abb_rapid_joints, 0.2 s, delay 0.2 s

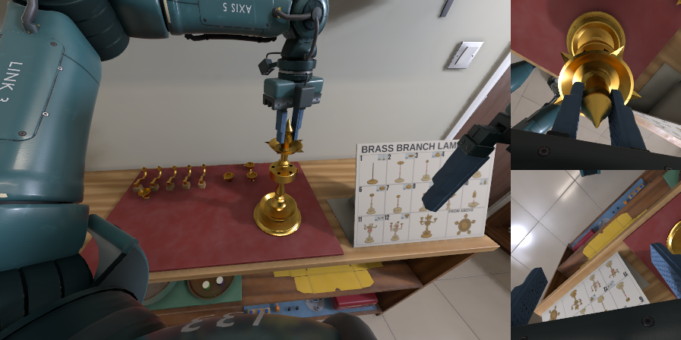R joints 139 43 -100 114 -48 97 -109, 320 -148 343, 0 0 -100, 0 100 0, 110. L joints 135 25 -120 86 -50 88 100, 471 130 309, 0 0 -100, 78 -63 0, 26. Torso joints 345. Base. Head 26 37. Camera 108 38 487, 72 35 -60, 44 -90 0
T_ROB_R: MoveAbsJ [139.1,42.6,-100.1,114.5,-47.7,97.1,-108.7], vmax, fine, tool0;
T_ROB_R: g_MoveTo 110.0;
T_ROB_L: MoveAbsJ [135.2,25.2,-120.0,85.8,-49.9,87.6,99.7], vmax, fine, tool0;
T_ROB_L: g_MoveTo 26.3;
Set_torso [345.2];
Set_base [0.0,0.0,0.0];
Set_head [25.8,37.2];

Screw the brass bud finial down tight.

T_ROB_R: MoveAbsJ [139.0,42.7,-100.1,114.7,-47.8,96.9,-108.6], vmax, fine, tool0;
T_ROB_L: MoveAbsJ [129.2,27.8,-110.9,86.0,-56.4,92.6,49.9], vmax, fine, tool0;
T_ROB_L: g_MoveTo 0.0;
Set_torso [346.3];
Set_base [-0.1,-0.1,0.0];
